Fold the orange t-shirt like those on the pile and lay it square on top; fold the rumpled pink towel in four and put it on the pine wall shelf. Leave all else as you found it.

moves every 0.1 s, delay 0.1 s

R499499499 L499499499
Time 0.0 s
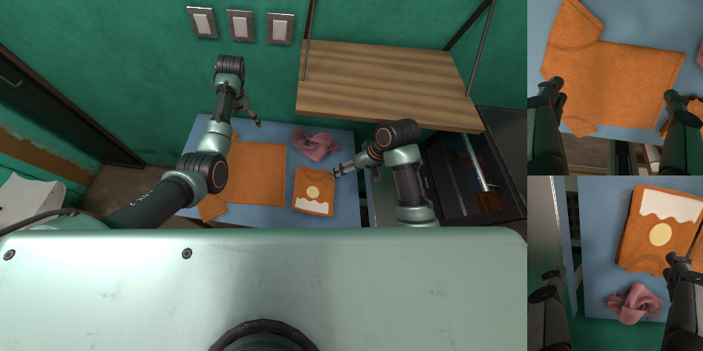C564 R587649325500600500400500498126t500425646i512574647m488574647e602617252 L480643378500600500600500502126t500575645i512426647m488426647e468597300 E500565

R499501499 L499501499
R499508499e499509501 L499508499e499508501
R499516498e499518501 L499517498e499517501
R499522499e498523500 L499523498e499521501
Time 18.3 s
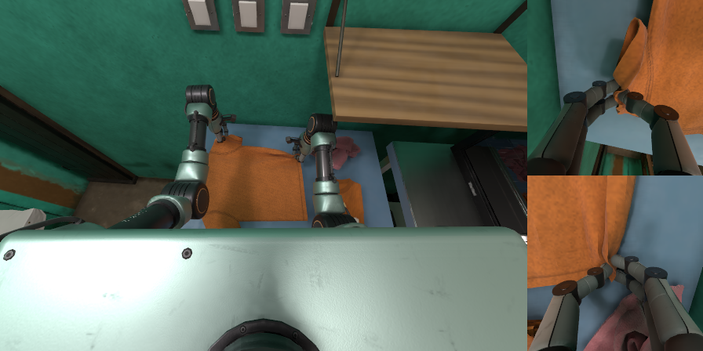C564 R540665358484597518499482598000t500489645i512503647m488504646e551621269 L461655373509599514502514401000t500511645i512498647m488498646e454612287 E500565

R500494491508499503500 L499484477506500497500
R500494491508500502500 L499484473506500496500
R500494490509500502500 L500486470507501496500
R500495489509499502500 L500489469507501497500
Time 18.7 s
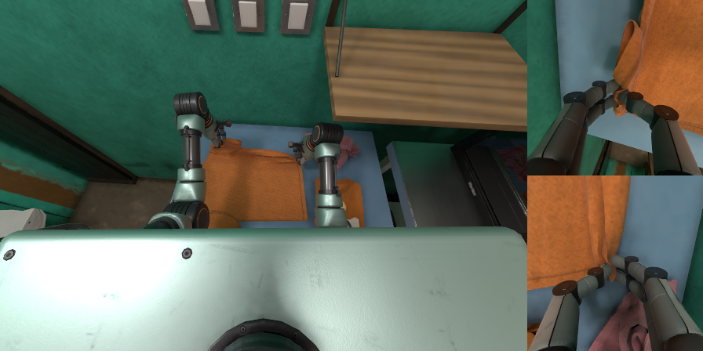C564 R540663355480594529499470595000t500489645i512503647m488504646e552624261 L461649363514596524502524403000t500511645i512498647m488498646e454619276 E500565

R500496488509499502500 L500492467507501497500
R501497488509499502500 L500494465507501497500
R500498488510499502500 L500497464507502496500
R501498488510499502500 L499500464507502496500
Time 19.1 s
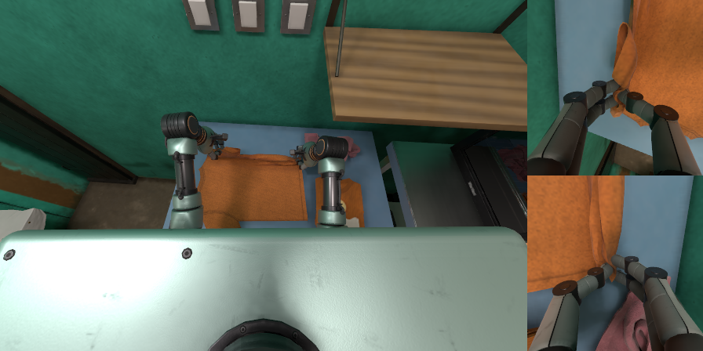C564 R540661350477588541498457590000t500489645i512503647m488504646e552626250 L461645349519592534502534406000t500511644i512498647m488498646e454624260 E500565

R500499488509499501500 L499504465507501498500
R500501489509500501500 L500506468507500499500
R500502490509500501500 L501509470507500499500
R500502491509500500500 L501511473507500500500
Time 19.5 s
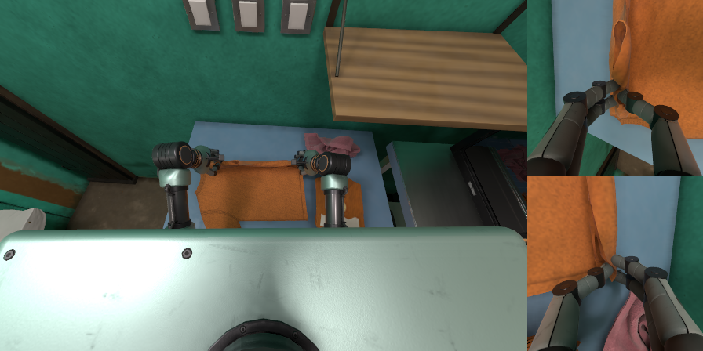C564 R540661346475581553499445584000t500489645i512503647m488504646e552626238 L461647335522587544502544410000t500511644i512498647m488498646e453627239 E500565

R500503492508500500500 L500513476506500500500
R500503492508500500500 L500514479506500500500
R500504494507500500500 L500515482506500500500
R500504495507500500500 L500514485506500500500
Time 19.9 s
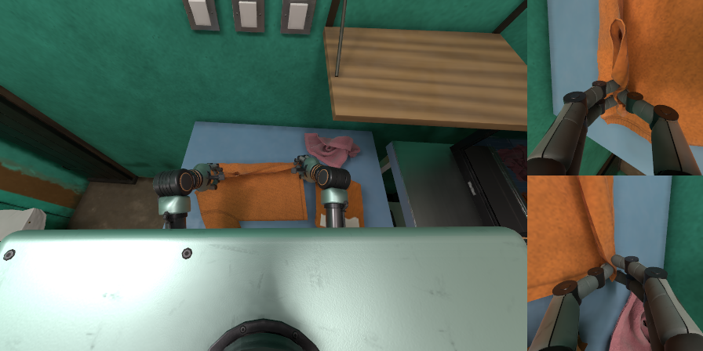C564 R540663343475574562499435576000t500489645i512503647m488504646e552624229 L461653326522583552502553415000t500511644i512498647m488498646e455623220 E500565

R500504495507500500500 L500514488505500500500
R500504496506499500500 L500515490505500500500
R500504497505499500500 L500515493505500500500
R500504498506500501500 L500514495504500500500
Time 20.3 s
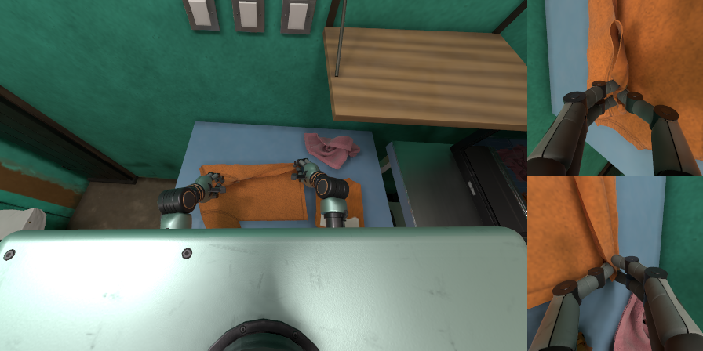C564 R540664342474568569498429570000t500490645i512503647m488504646e552623223 L461660321522578558502559419000t500511644i512498647m488498646e454619209 E500565

R500504498506500501500 L500514496504500500500
R501504498505500500500 L500513497504500500500
L500507498
L500501499501500500500
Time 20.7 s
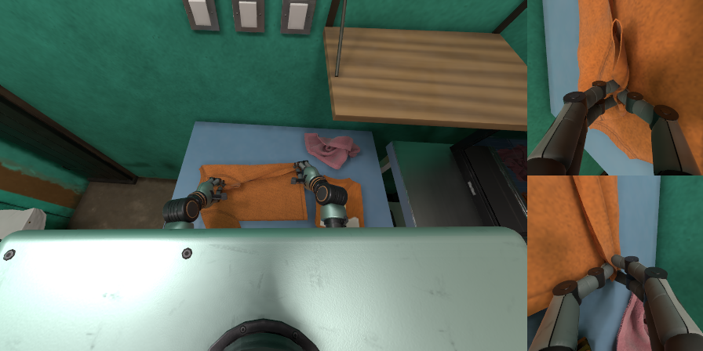C564 R540666341474562574499424564000t500490645i512503647m488504646e553622220 L461666320522575562501564423000t500511644i512498647m488498646e453617205 E500565

L500500500
hold
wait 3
L501500500
hold
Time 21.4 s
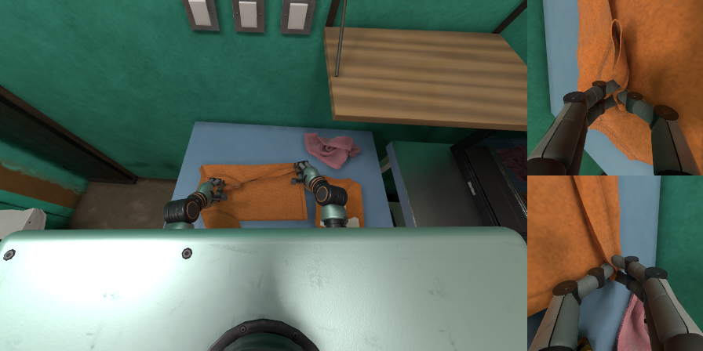C564 R540666341474562574499423564000t500490645i512503647m488504646e554622219 L461666320522575563501564423000t500511644i512498647m488498646e453617204 E500565

hold
hold
hold
R500498500t500520489i500483490m500485492 L500498500t500480490i500516491m500514493
R500497500t500509495i500496496m500497497 L500496500t500491496i500503496m500502497
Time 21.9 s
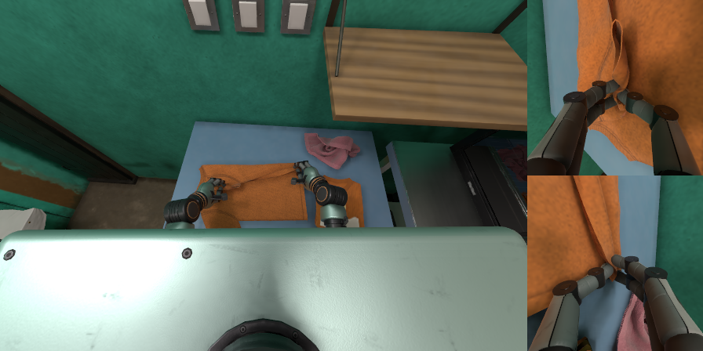C564 R540666341474562574499423564000t500490645i512503647m488504646e554622219 L461666320522575563501564423000t500511644i512498647m488497646e454617205 E500565

R500496500t500496500i500510499m500510500 L500496500t500504500i500489499m500489500
R500496499t500491501i500515500m500514501 L500496499t500509501i500484500m500485501
R500497498t500489502i500516500m500515501 L500496498t500511502i500483501m500484501
R500497497 L500497497500501499500i500489501m500490501
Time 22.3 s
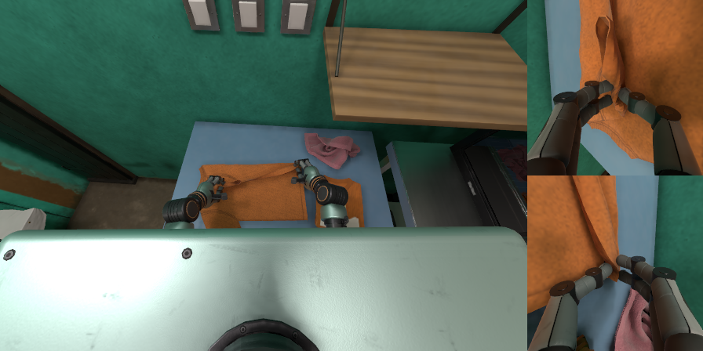C564 R540665341474562574499423564011t500485645i512512646m488513646e553622219 L461664320522575563501564423010t500515645i512488646m488487646e454617204 E500565

R500497496500499501500t500497500i500504500m500504500 L500498496t500503500i500496500m500496500
R500498495 L500498494
R500499492m500499500 L500499492i500501500m500501500
R500499490 L500499490
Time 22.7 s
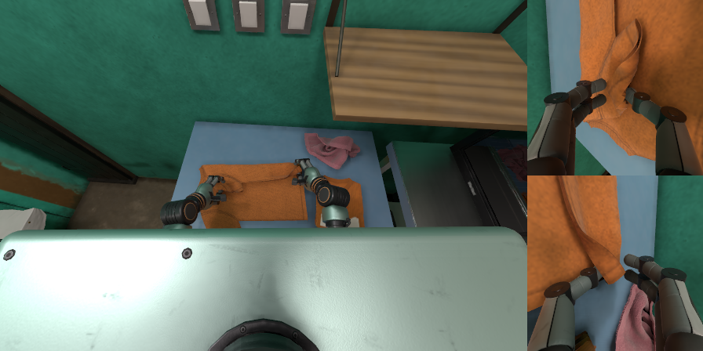C564 R540664340472562573499424564022t500480645i512519646m488520647e554622218 L462664318523575562501564423022t500520645i512481646m488481647e453616203 E500565

R500499488 L500499488
R500498486 L500498487500501499500
R500497486500499501500 L500497486
R500496487 L499496486
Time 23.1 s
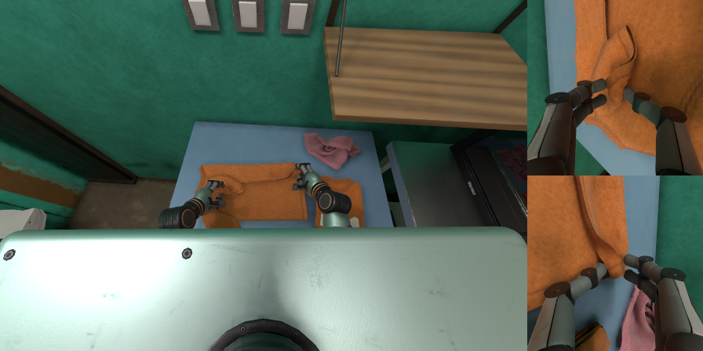C564 R540663334472562573499424564022t500480645i512519646m488519647e553620213 L462663313524574562501564423021t500520645i512481647m488481647e452614199 E500565

R500495489 L500495489
R500495491 L501495492
R500497495 L500496495
L500499498
